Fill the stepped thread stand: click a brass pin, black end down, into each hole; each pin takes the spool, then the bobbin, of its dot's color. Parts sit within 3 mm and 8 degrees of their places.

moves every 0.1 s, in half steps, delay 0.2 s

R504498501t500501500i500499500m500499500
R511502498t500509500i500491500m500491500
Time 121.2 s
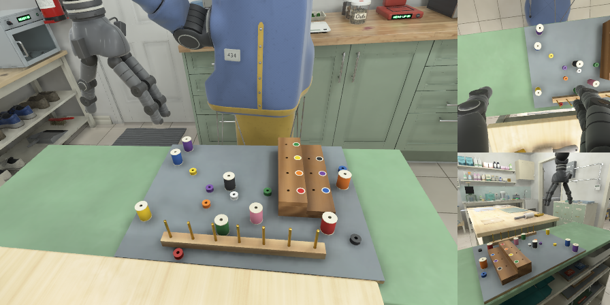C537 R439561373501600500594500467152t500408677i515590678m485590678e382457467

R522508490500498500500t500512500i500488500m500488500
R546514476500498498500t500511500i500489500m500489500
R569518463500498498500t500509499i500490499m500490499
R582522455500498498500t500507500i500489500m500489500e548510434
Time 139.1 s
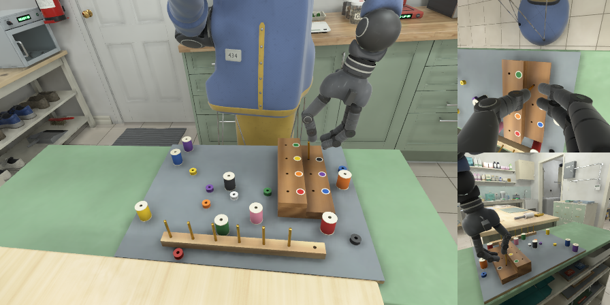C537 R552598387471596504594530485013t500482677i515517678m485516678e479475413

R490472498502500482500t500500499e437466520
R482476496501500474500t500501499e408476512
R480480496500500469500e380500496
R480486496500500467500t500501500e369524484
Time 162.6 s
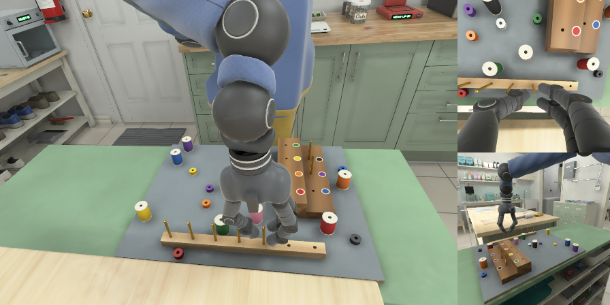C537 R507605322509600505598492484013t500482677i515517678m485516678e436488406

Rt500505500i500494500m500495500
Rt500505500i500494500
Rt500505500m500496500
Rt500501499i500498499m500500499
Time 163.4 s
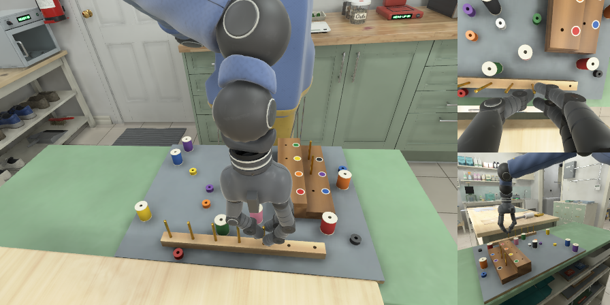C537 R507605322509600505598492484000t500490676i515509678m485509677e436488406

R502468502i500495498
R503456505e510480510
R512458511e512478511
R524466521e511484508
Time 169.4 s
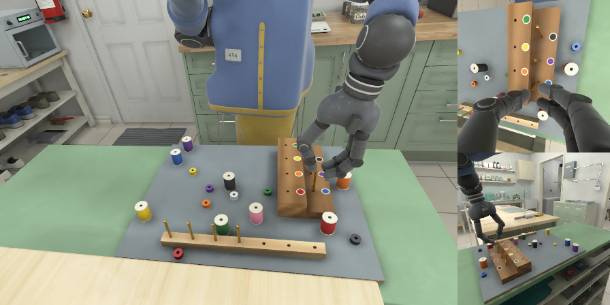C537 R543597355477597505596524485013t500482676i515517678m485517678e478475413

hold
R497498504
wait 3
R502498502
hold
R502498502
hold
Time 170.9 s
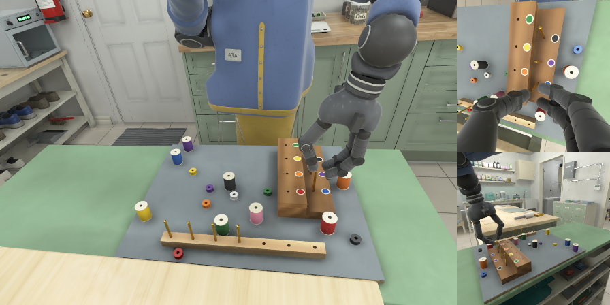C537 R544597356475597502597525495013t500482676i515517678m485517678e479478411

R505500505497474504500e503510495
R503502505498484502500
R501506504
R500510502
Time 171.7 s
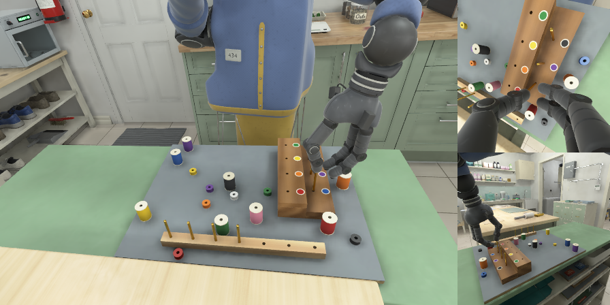C537 R546599357472596495595529514013t500482676i515517678m485517678e479480409

hold
hold
R500500502
R500490502t500500501
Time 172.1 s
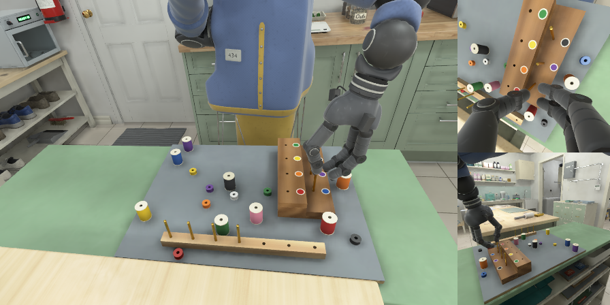C537 R546600357471596495595529514013t500482676i515517678m485517678e480481409

R500476502
R498462502
R489466496501504496500e489472514
R475478485504508493500e478466518
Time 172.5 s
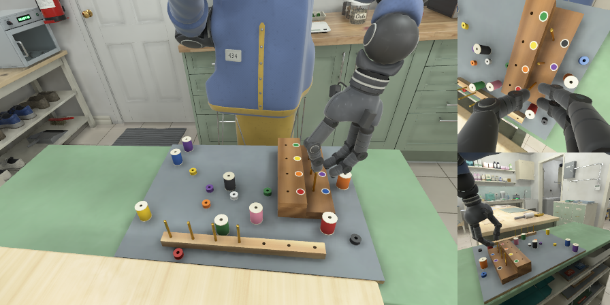C537 R546596357472596495595529514013t500482677i515517678m485517678e479479410

R449490469504510489500e460468518
R427494455505512485500e429486506
R415496446503514484500e406508489
R411500444503514484500e402522482
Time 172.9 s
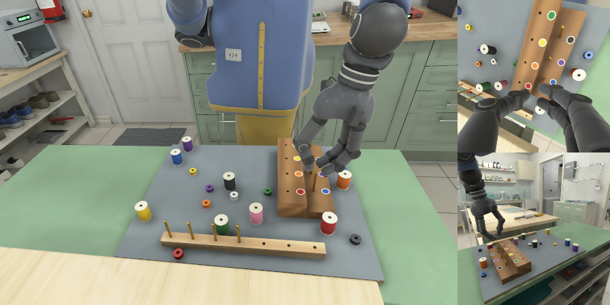C537 R536593351479598500597521508013t500482677i515517678m485517678e470472414

R413504444503514484500e403526485
R415506446501514484500e409528488
R415506446501514484500
R415508446501512484500
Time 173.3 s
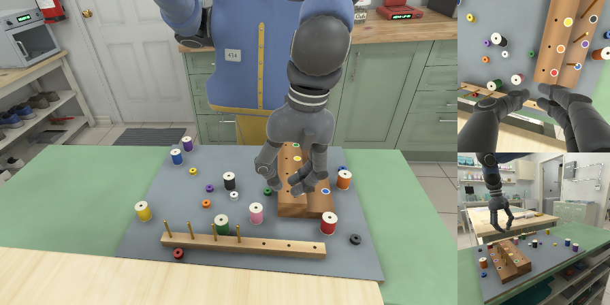C537 R516594338491600504600509498013t500482677i515517678m485517678e449477411

R421510447501512486500
R431514456501514486500
R451516468498512487500
R471522482498508491500
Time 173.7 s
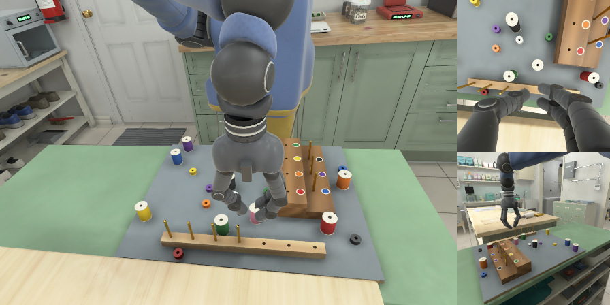C537 R499597327504600505599497488013t500482677i515517678m485517678e431484410

R487524491499504496500
R500528498
R504520501
R502512502
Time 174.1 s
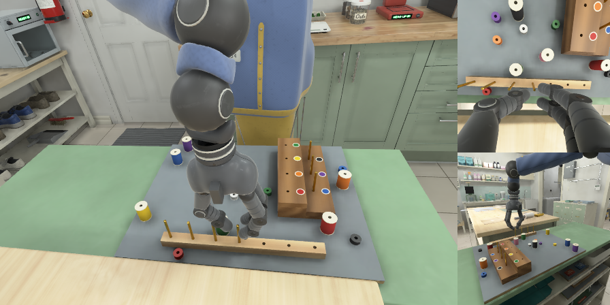C537 R494603324509600505598492484013t500482677i515517678m485517678e424490409

R500506502
hold
R504500501
hold
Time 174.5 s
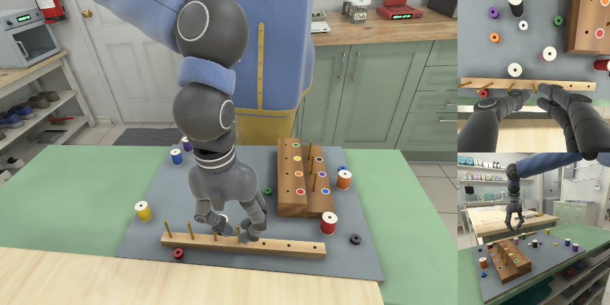C537 R494605324509600505598492484013t500482677i515517678m485517678e424491408

hold
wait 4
R504496501
hold
R504498503
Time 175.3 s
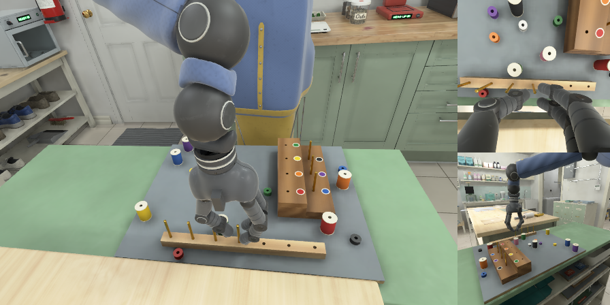C537 R494605324508600505598492484013t500482677i515517678m485517678e424491408

hold
hold
Rt500505500i500496500m500496500
Rt500506500i500495500
Rt500506500i500495500m500495500
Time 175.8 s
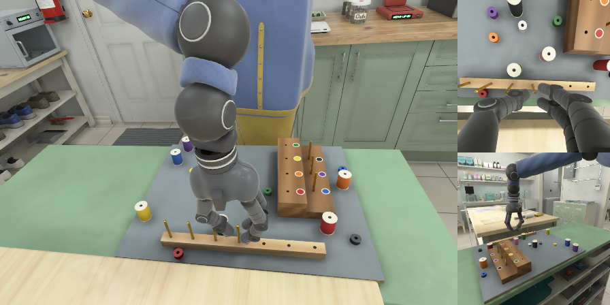C537 R495605324508600505598492484012t500482677i515517678m485517678e424491408

Rt500506500i500495500m500495500
Rt500505500i500495500m500495500
Ri500495500m500495500
Rt500502499i500498499m500499500
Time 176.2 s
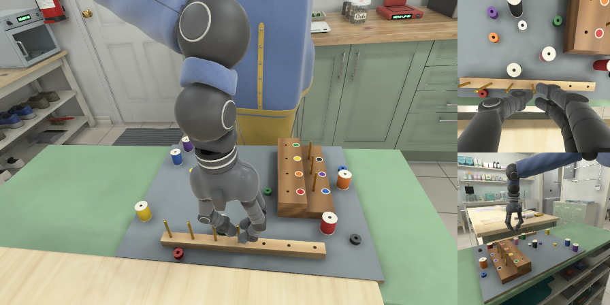C537 R495605324508600505598492484000t500489677i515511678m485511678e424491408

Rt500505498i500496498m500499499
Rt500506496i500495497m500498498
R502496500t500506497
R502490500t500506497i500494497m500497499
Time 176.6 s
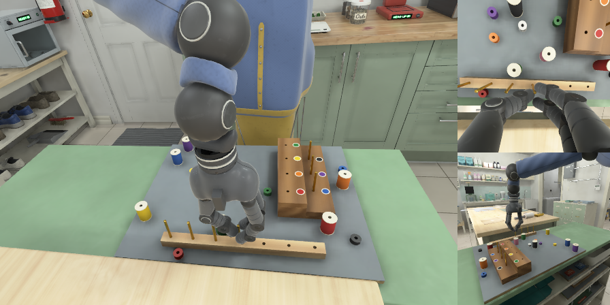C537 R495605324508600505598492484000t500491677i515510678m485508678e424492408

R502482500m500498500
R504468503t500505498
R503456505
R509454514
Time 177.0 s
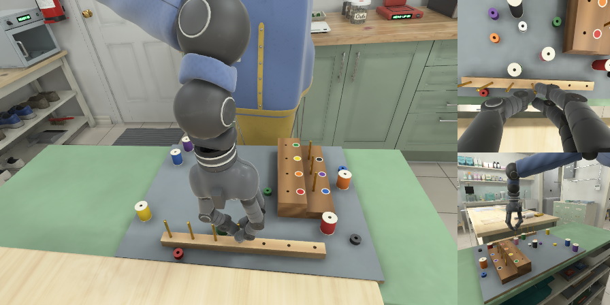C537 R495603324508600505598492484000t500492676i515510678m485507677e424490409

R518460530
R531466557
R543470580
R549476593e478484516
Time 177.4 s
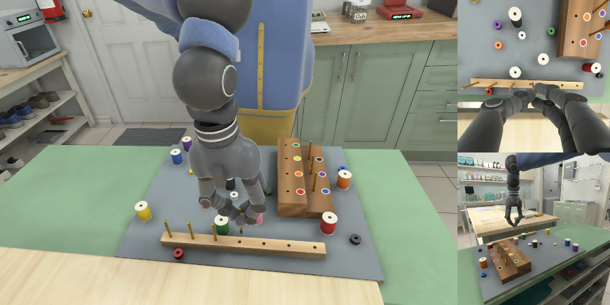C537 R497594329508600504598492484000t500492676i515510678m485506677e423485413

R552484598e481486515
R555490601e485492511
R553490600e490496508
R554488598e493494507
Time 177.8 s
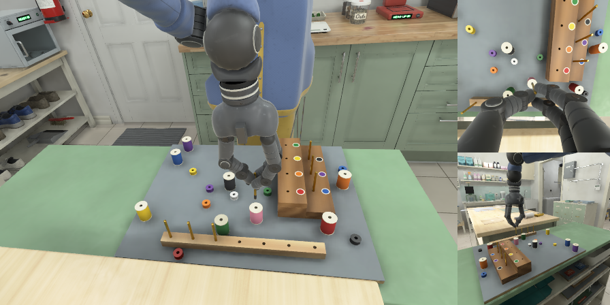C537 R508590349508600504598492484000t500492676i515510678m485506677e418481417

R554488598e497494504
R555488601e502496502
R554488598e506496501
R549486591e510494500
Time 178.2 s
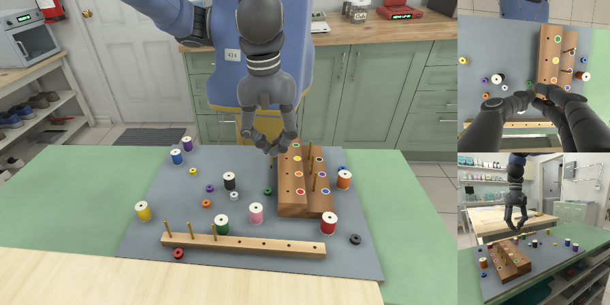C537 R519588371508600504598492484000t500492676i515510678m485506677e418478419

R545484580e510492500
R533486560
R521490539
R511502516
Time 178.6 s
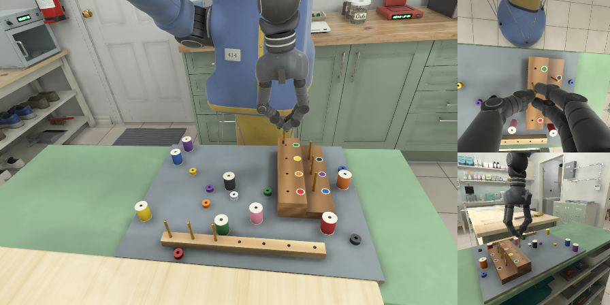C537 R530584389508600504598492484000t500492676i515510678m485506677e420475419

R505512505
R504512501
R504506501
hold
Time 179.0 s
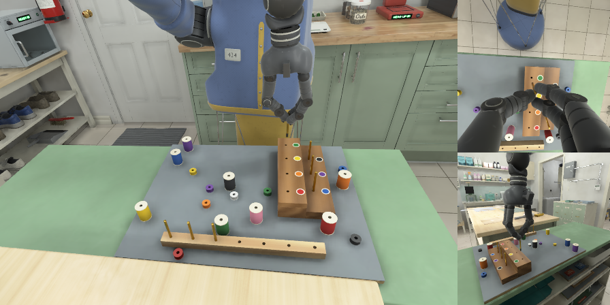C537 R531586393509600505598492484000t500492676i515510678m485506677e421477418

R502500502
hold
hold
hold
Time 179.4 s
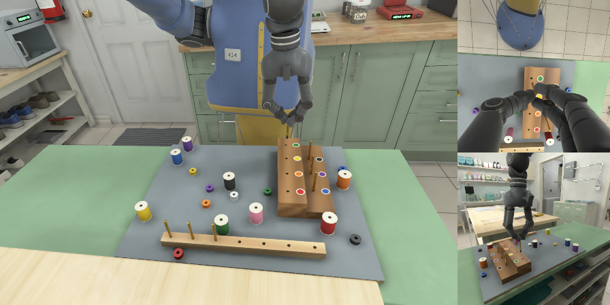C537 R531586393509600505598492484000t500492676i515510678m485506677e421477418

R502504509
R501512515
R502518513
R500520508
R501518504
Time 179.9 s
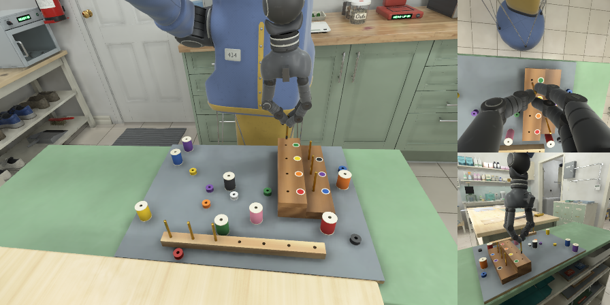C537 R531588394509600505598492484000t500492676i515510678m485506677e420479417

R504516503
R504512503
R502508500
R502504500
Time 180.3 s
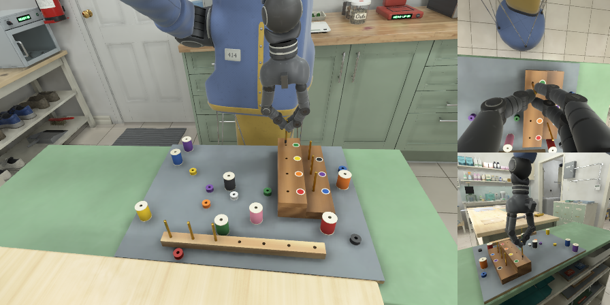C537 R531593395509600505598492484000t500492676i515510678m485506677e420481415

hold
hold
Rt500505499i500493498
Rt500506498i500492497m500498499
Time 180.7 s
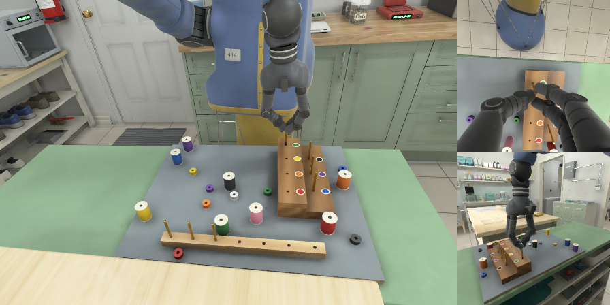C537 R531594395509600505598492484000t500492676i515510678m485506677e420482415

R504502501t500510496i500488496m500495498
R502508500t500512495i500487495m500493497e500502500
R502510502t500512494i500487494
R502510502i500487494
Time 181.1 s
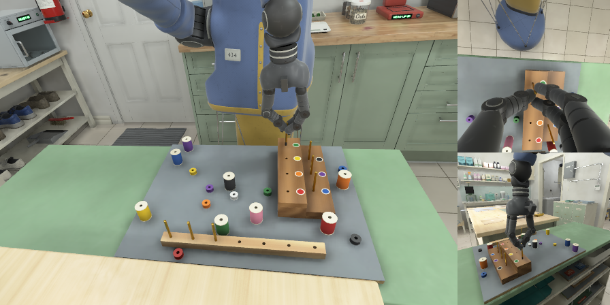C537 R531594395509599505598492484000t500493676i515510678m485506677e420482415

R502510500i500486494
R502506500t500511495
hold
R502504502
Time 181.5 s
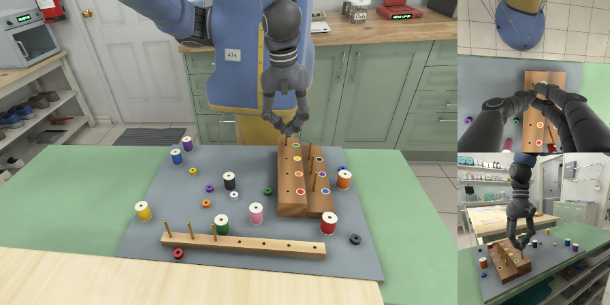C537 R531596395509599505598492484000t500494676i515510678m485505676e420482415

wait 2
R502502500t500508497i500490496m500496498
Rt500503499i500496499m500498499
R502500502t500499500i500501500m500501500
R502498502500500502500t500498500i500502500m500502500
R504492501499500514500t500497500i500503500m500504500
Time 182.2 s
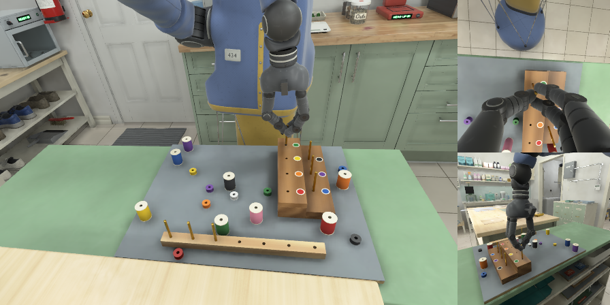C537 R531596395509599505598492484000t500493676i515510678m485505676e420482415

R508484502499500526500t500496500i500504500m500505500
R516478503499500535500t500490500i500508500m500508501
R518478504499500536500t500492500i500505500m500508501
R516482503498500530500i500502500m500506501e620446522
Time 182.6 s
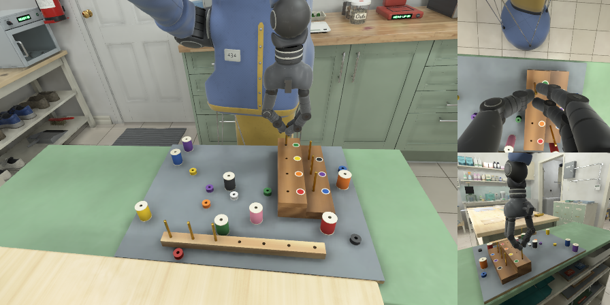C537 R531594395496600505599505484000t500489676i515514678m485509676e437474415

R510488502500500522500e591454526
R504494501500500512500e550476516
hold
R500498500
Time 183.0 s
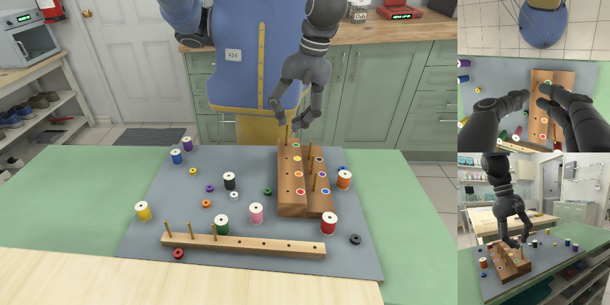C537 R533590395477597505596524484012t500482676i515518678m485516678e456465420

hold
hold
R511498504500500502500e521490506
R518500504499500506500e544482513
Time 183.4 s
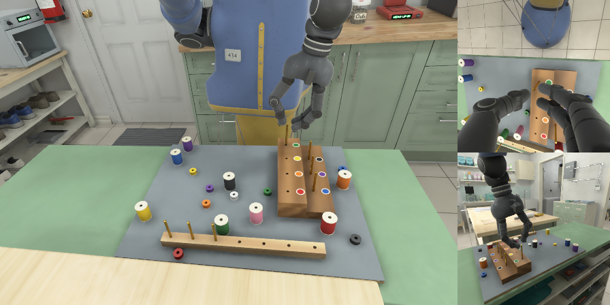C537 R533591395476597505596524484012t500482676i515517678m485516678e457465420

R520502504500498508500e554480517
R518504504501498506500e550484516
R510506502499500504500e532486515
R502510500e518490512
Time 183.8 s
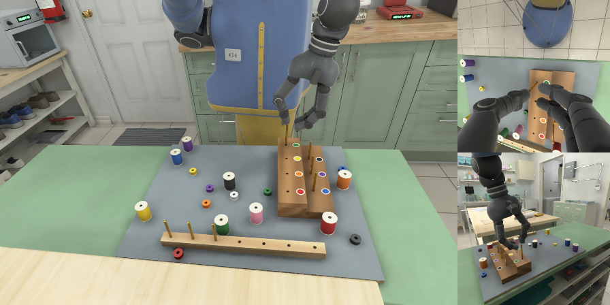C537 R537591395472596505595529485012t500482676i515517678m485516678e467460424

R500508500e510490510
R500510502e509492508
R499512504t500499501e502500500
R501514504e497508493
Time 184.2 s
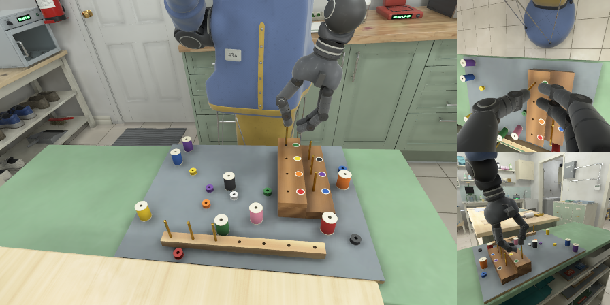C537 R537592395470595504594530484012t500482676i515517678m485516678e471457427

R500512502
R500508502t500499501
hold
hold
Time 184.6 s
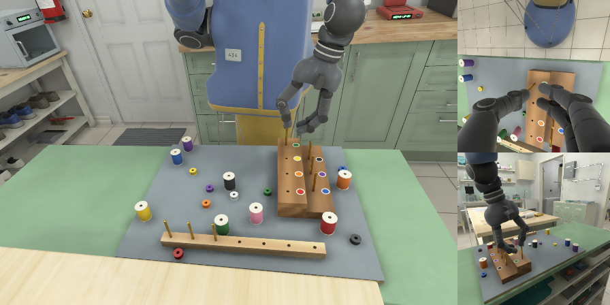C537 R537594395470595504594530484012t500482676i515517678m485516678e472457427

R500500502
R500490502t500499502
R500476502
R500462502t500500501
R491468492501500496500t500501499
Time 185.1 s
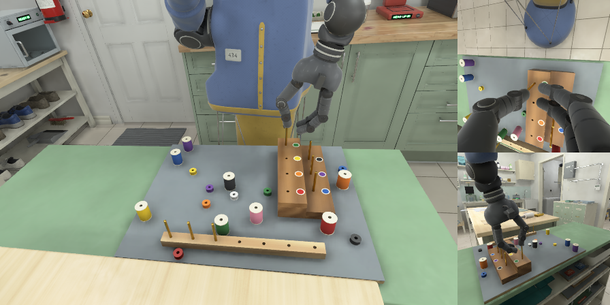C537 R537592395470595505594530485014t500481677i515517678m485516678e471456428

R480482476499500494500
R461494451500500490500e446504493
R446502432500500488500e435510489
R436506420500502488500e427518485
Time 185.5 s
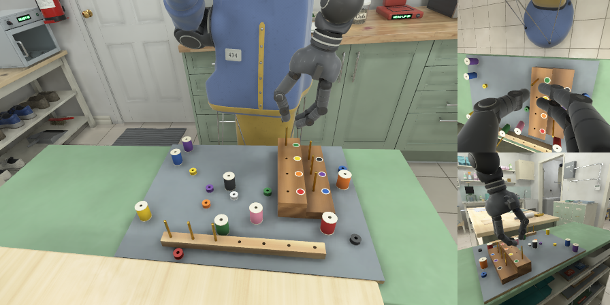C537 R534587391474596504595526485013t500482677i515517678m485516678e463455429

R435508418500500488500e430522484
R437508418498500489500e434524485
R437510418498500489500e438526484
R435512418498500487500e440528484
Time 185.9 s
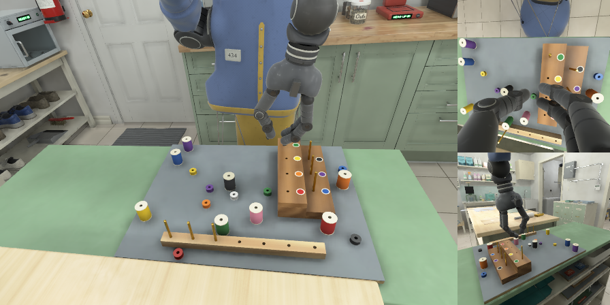C537 R520589373483598506597517484013t500482677i515517678m485516678e448459426

R433512415498500487500e444530485
R435514416498500489500e450534484
R435514416498500489500e455536483
R437514416498500487500e457536481
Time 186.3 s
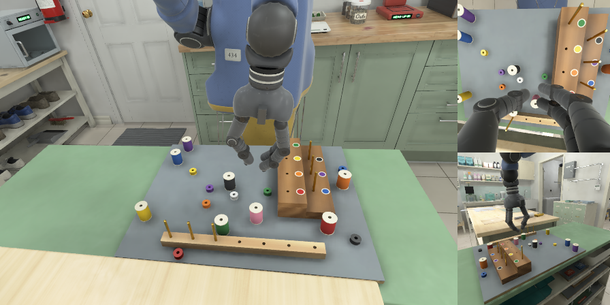C537 R504592355492600506598508484013t500482677i515517678m485516678e435465423

R437514416498502487500e461538480
R442516423498502489500
R450518433498500489500
R463518452498500491500
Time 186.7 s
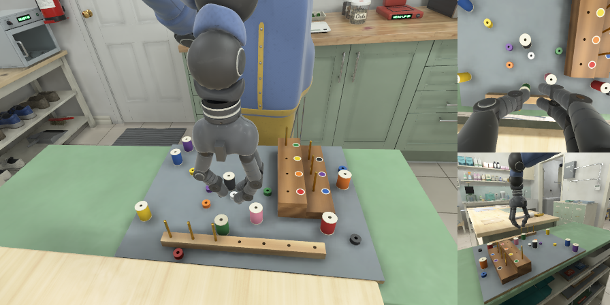C537 R490596336502600506599499483013t500482677i515517678m485516678e427473419

R477520471497500493500
R494524489
R501524496
R504520501498500500500
